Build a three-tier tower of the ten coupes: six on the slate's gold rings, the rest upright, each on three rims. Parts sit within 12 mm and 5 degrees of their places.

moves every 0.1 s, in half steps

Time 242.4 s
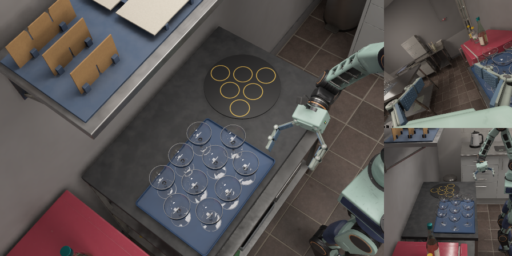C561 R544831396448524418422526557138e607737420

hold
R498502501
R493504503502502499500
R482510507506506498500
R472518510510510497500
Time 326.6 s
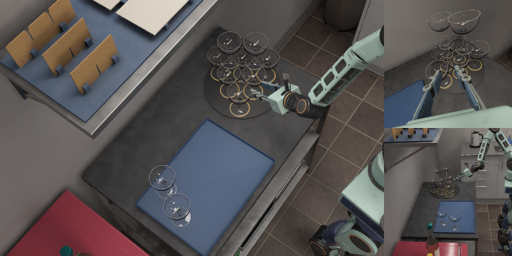C561 R529862479452558566581500559040e616752450

R455520403500490500500
R454522404500490500500
R453524402500488500500
R454524404500488500500
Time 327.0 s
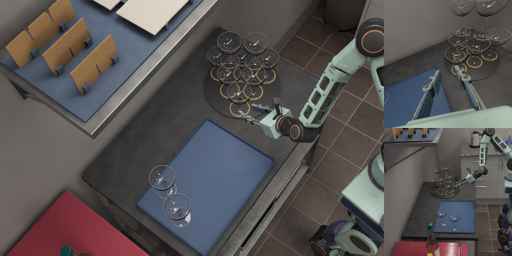C561 R519867458447558562576500565040e600757451

R457524404500488500500
R457524404497486500500
R457526401497484500500e429540488
R457526404500484500500e428544483
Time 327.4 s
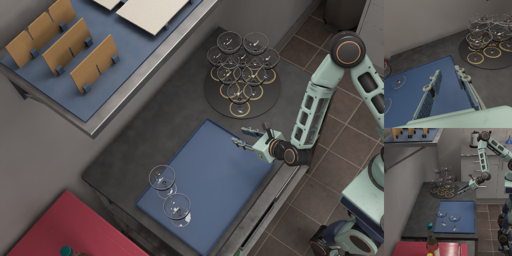C561 R509872436441558556569500573040e583765449

R457526404500484500500
R458526403498484501500
R460526402498484501500
R458526403500484500500
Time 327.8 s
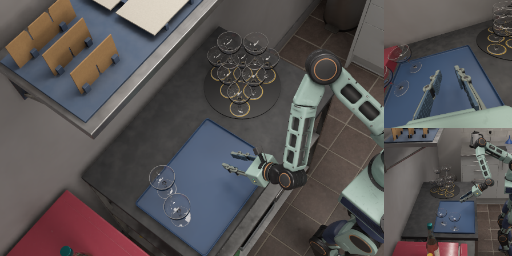C561 R500878415435558548560500580040e567774441

R458526403500484500500
R457526404500482500500
R455526403498482501500
R454526404497482500500
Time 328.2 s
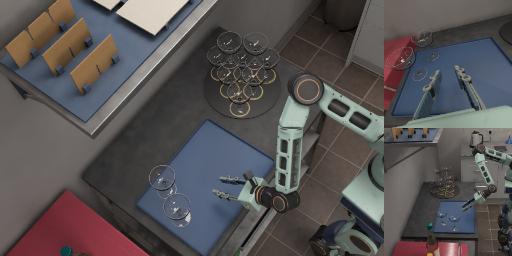C561 R490884393429558540549500587040e555783430

R453526407499480498500
R454522417500480500500
R458518431498482501500
R467512452498486501500
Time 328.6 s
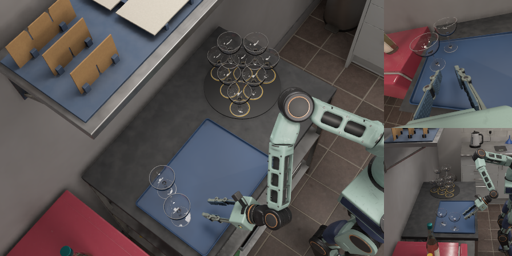C561 R480889377425558531537500593040e548790421

R476506470500488500500
R486504486
hold
hold
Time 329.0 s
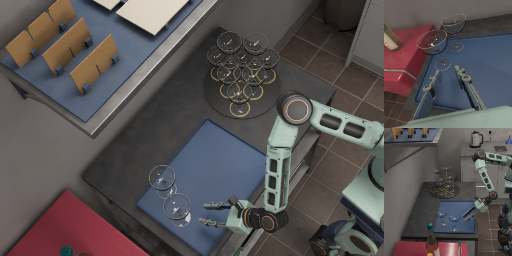C561 R478890374424558528534500594040e547791419

hold
R489502499
R476506499
R454514501
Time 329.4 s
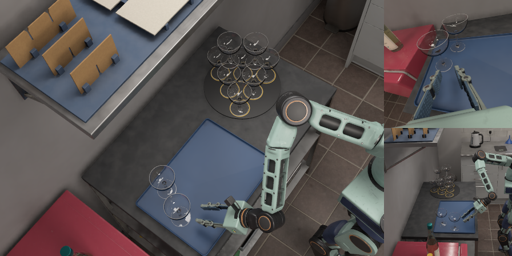C561 R474891374424558528534500594040e547792418

R436520500
R428522503498498501500
R431522509
R443518512
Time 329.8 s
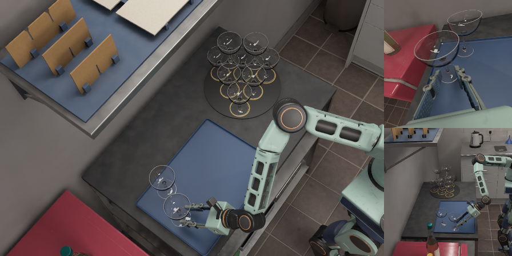C561 R459896375423558527534500594040e544798417

R455514511500500500479
R471508508
R482504507
hold
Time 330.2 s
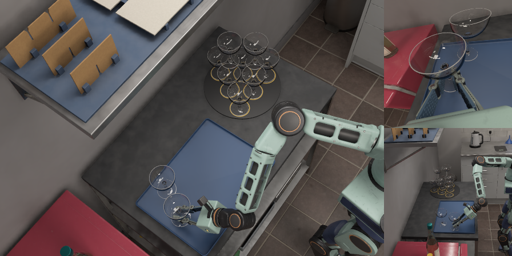C561 R453897377424558527534500594019e543801416

hold
R500500500
R500500500500500500488
hold
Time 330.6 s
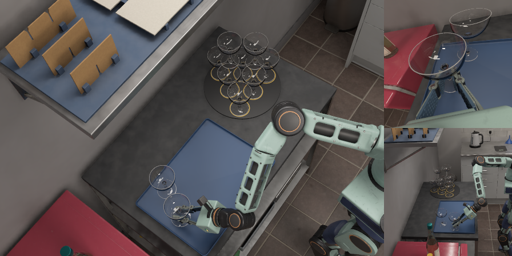C561 R453897377424558527534500594015e543801416

hold
hold
hold
R500500500500500500497
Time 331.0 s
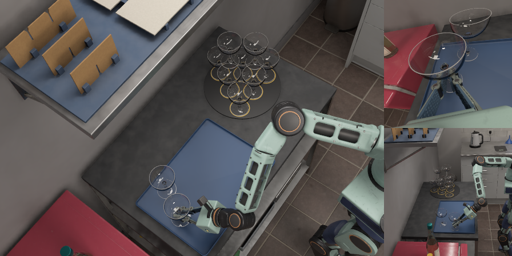C561 R453897377424558527534500594008e543801416

hold
hold
R500486500
R503470500500502500500
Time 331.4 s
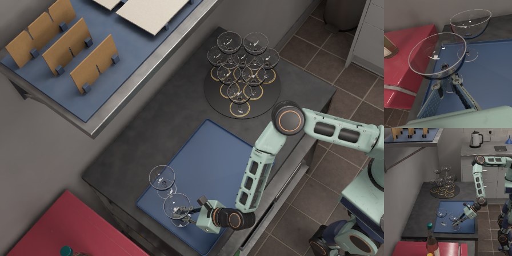C561 R453896377424559527534500594008e543801416

R517446505498508501500
R534430514500512500500e518452516
R556428532500516500500
R568436550500518500500
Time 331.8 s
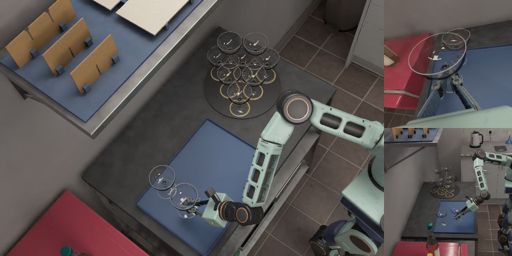C561 R462882381426559534543501590008e547791419

R566446570500518500500
R559454586502518499500
R551462595502516499500
R547466601502516499500
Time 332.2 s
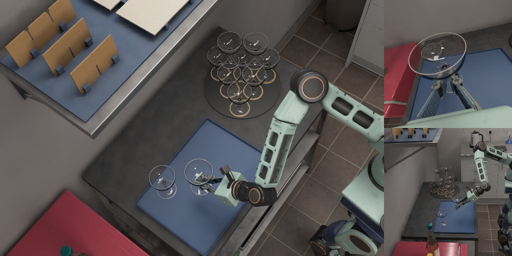C561 R475872400431559543553500585008e557778429

R544468603500516500500
R541468603500516500500
R540470601502516499500e557466542
R540470604503516500500
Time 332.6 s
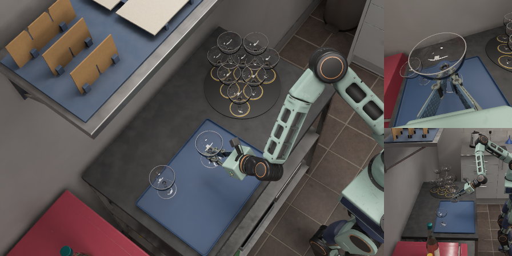C561 R484865423437559550562500578008e570769439

R538472602500514500500
R539474600500514500500
R540474604502516499500
R537476604502516499500
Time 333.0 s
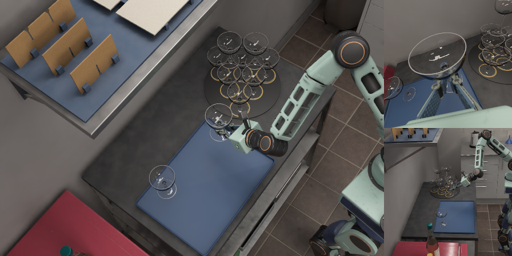C561 R492859446443559557571500571008e584762446

R537476604500516500500e560480521
R538480602501514502500
R538484605501514502500
R537490604500514500500
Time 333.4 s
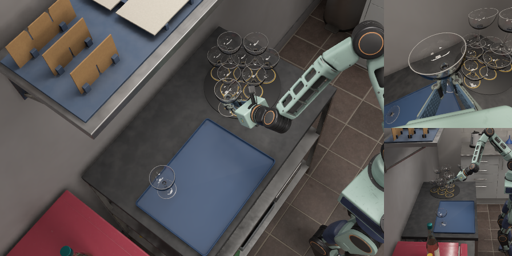C561 R501856469449558563578501563008e597757450

R537496607502516499500
R537500601502514499500
R532504587500512500500
R526504571501510502500e522510521
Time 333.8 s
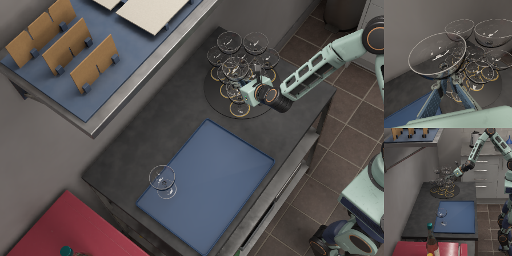C561 R508856490455559568584500555008e605757453

R517504547501508502500
R511504530
R504502512
hold
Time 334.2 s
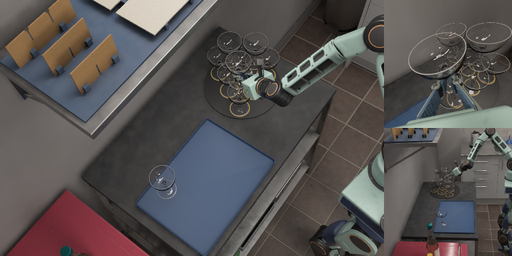C561 R510857495457558569585500553008e607759456

hold
R502502506
R506506513
R507512522500502500500
R510518525
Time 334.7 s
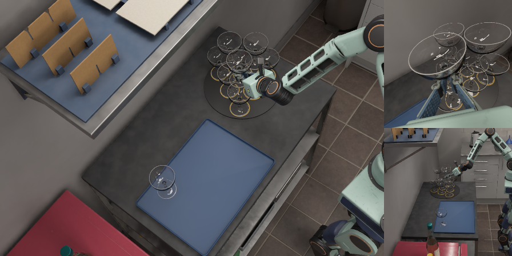C561 R511858498457558569585500552008e607760457

R509522524
R507522518
R503520507
R501514504
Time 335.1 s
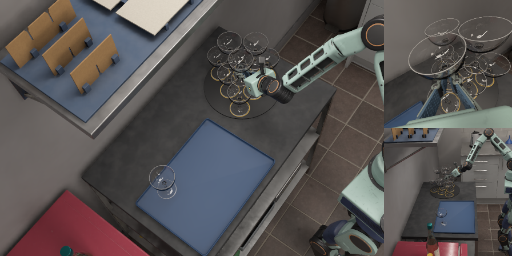C561 R513863502458558569585500552008e607763460

R501510502
R501506502
hold
hold
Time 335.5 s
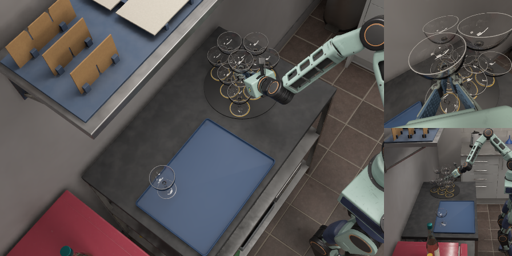C561 R513865502458558569585500552008e607764461

R500502500500500500511
hold
hold
hold
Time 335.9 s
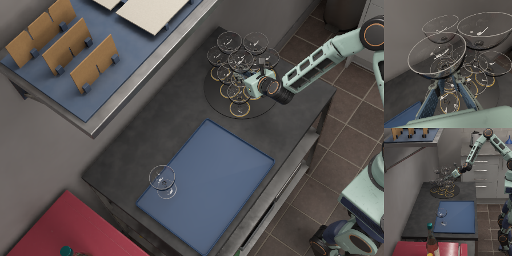C561 R513865502458558569585500552019e607765461

R504498492500500500521
R510496484
R521490468
R533486445
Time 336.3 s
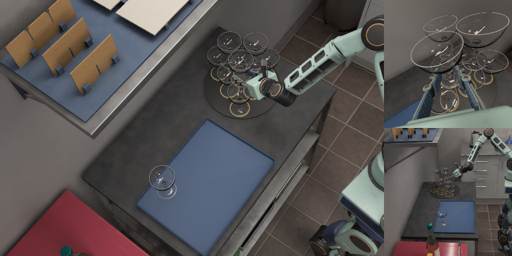C561 R515864499457558569585500552040e608762459

R537484424500498500500
R531486411500490500500e514468473
R511494404499486498500e499480480
R484506400499484498500e473498488
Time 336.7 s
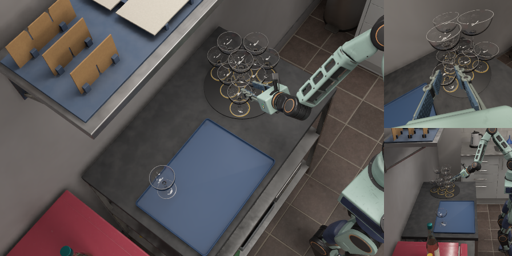C561 R521861483454558567583500556040e610756454

R461518400500484500500e449516497
R451524403500484500500e436528503
R448528409500484500500e427536502
R446530413501484502500e425542499
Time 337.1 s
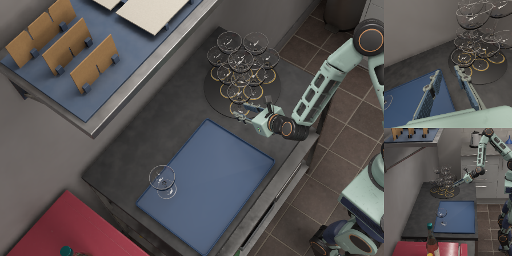C561 R511866459445558561574500567040e597761454

R440532412501486502500e421546494
R440532415500486500500
R440534415500484500500
R441532417501484502500
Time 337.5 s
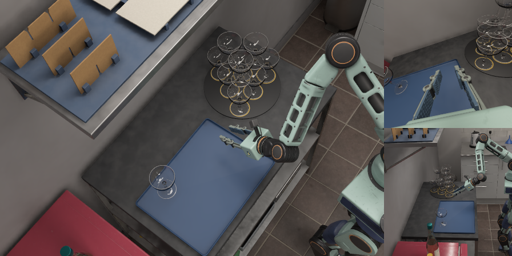C561 R500872442440557556568500574040e579771451

R438532416498486501500
R437532415498486501500
R439532418500484500500
R438532419500484500500
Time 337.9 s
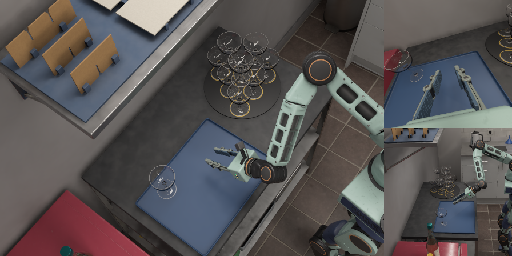C561 R484880421433557548558500581040e564781443

R436532420498484501500
R436532420498484501500
R438528429500486500500
R444522443500486500500
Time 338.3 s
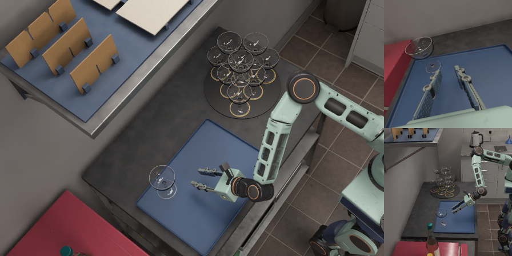C561 R470887404428557541549500587040e554791434

R458514460498488501500
R473508476498492501500
R486504488
R495502497
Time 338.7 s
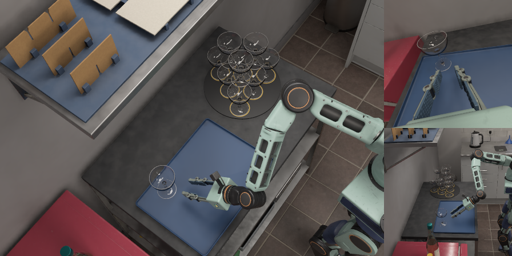C561 R463890398426556536544500590040e550794430

R498498501500498500500
hold
hold
R490504500
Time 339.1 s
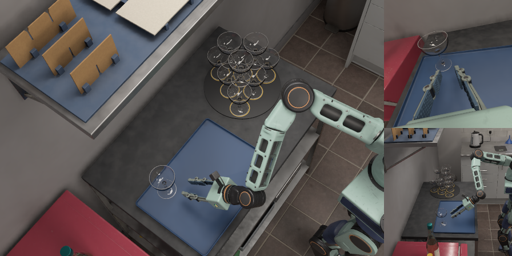C561 R463889398426556536543500590040e551794431

R476508502
R455514505
R438520509
R430524512
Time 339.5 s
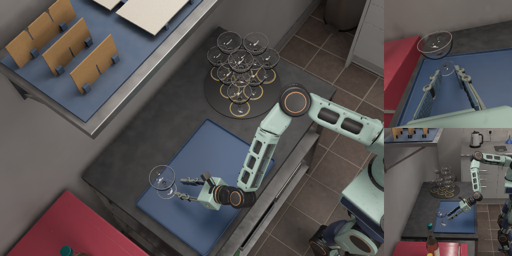C561 R454893399426557536544500590040e548798428

R431522517
R444516517
R458514515498500501479
R473508511
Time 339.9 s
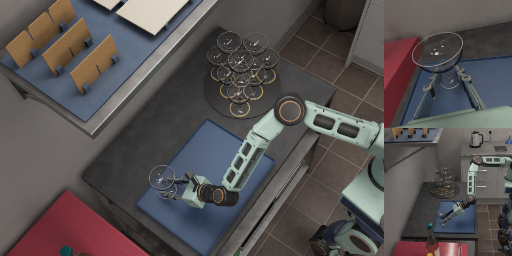C561 R441897403426557536544500590040e546805426

R485506507
R493502503
hold
hold
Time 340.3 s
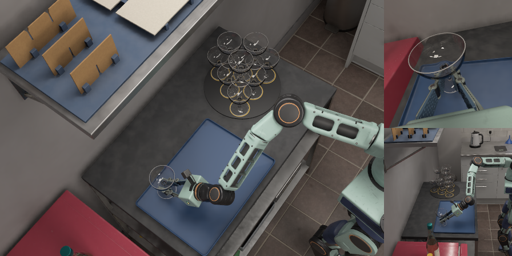C561 R439897404426557536544500590019e545806425

R500500500500500500488
hold
hold
hold
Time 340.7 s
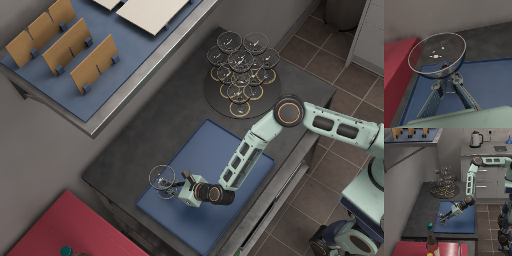C561 R439897404426557536544500590009e545806425

hold
hold
R500500500500500500497
hold
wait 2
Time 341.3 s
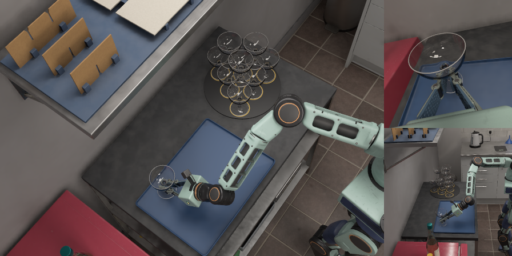C561 R439897404426557536544500590008e545806425

hold
R500488500
R501470502
R506444511501504502500
R516428523500510500500
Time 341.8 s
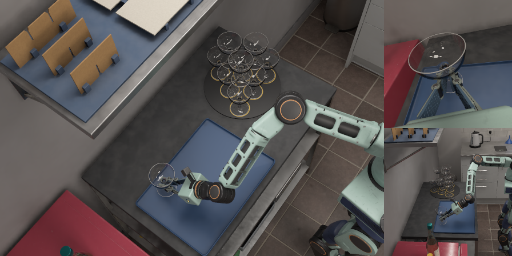C561 R440891405426556537545500589008e546802426

R527418540500512500500e527444527
R537416555500512500500
R544422567500512500500
R545426572500514500500
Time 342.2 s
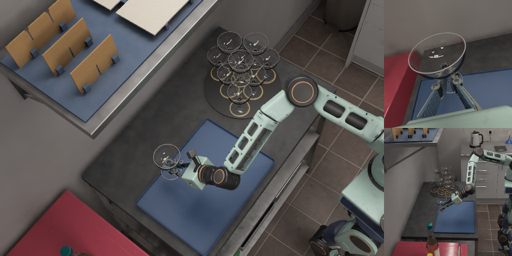C561 R447874416429556543552501585008e554788434

R546432573500512500500
R548434577502512499500
R551436580502512499500
R551440577500512500500
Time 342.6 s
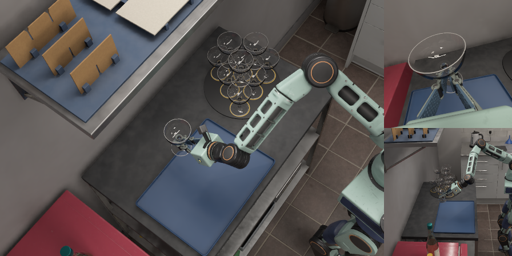C561 R458859432434556549560500580008e567774441

R551442577500512500500
R550442578502512499500e563454521
R550442578502512499500
R551444580500510500500
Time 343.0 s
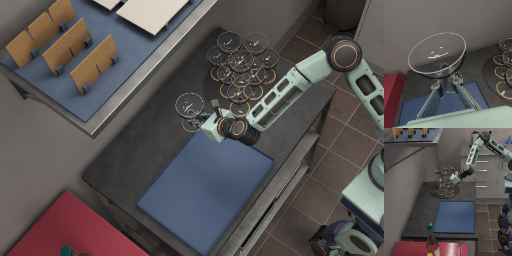C561 R469846449438556555566500575008e581763445

R552444578500510500500
R552444578500512500500
R551448580500512500500
R552450581502512499500e563470498
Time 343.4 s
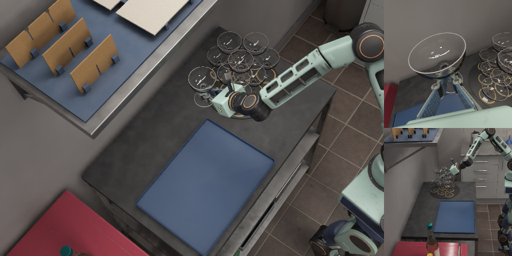C561 R479835464442557558571501570008e597754445

R556454583502512499500
R557460585500512500500
R559468586501512502500
R558478589501512502500
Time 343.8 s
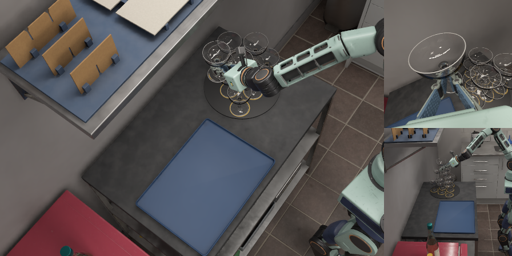C561 R494825486448556564578501563008e610748444

R560490588500512500500e542494508
R560496588502512499500e537500511
R553504576502510499500
R540506560500508500500
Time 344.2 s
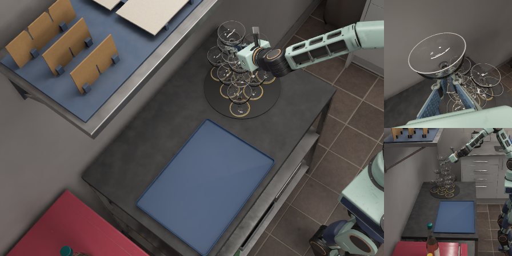C561 R506824504453556568583500557008e618747445

R527504540500506500500
R517502522
R507502509
hold
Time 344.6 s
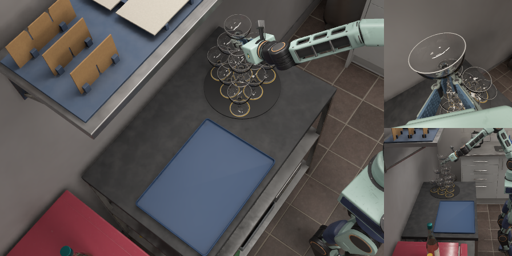C561 R511825510455557569584500554008e620748446

hold
hold
R504502505
R509506511
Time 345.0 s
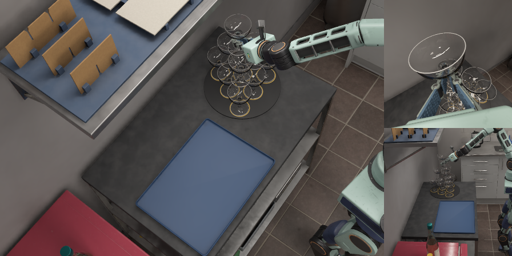C561 R511826511455557569584500554008e620748446

R513512520
R516518523500502500500
R515522522
R510522512
